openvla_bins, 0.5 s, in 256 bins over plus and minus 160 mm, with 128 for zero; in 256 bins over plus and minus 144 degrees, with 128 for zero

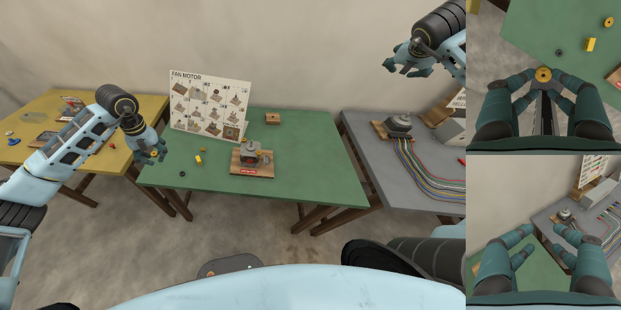R 518 -267 461, 58 -11 81, 71 56 -43, 28, tips 18 -22 131, 19 22 131, -19 22 131, -19 -23 131. L -274 7 544, -1 60 80, 90 -35 27, 21, tips 19 18 131, 19 -19 131, -19 -15 130, -19 15 130. Base. Camera 1443, 0 -61 -79

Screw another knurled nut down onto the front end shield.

128 128 128 128 128 128 64 128 128 128 128 128 128 128 128 128 128 128 128 138 127 124 128 127 126 12 128 129 128 128 126 129 128 127 129 128 129 129 128 128 128
